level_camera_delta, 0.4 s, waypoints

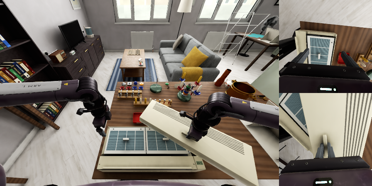R 287 560 209, -1 100 0, 54 1 84, 12. L -194 519 256, 0 100 0, 0 0 100, 110. Base. Head 0 45. Camera 815, 0 71 70, 100 0 0

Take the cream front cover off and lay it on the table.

R642516516500542498488 L500500500 B500500500
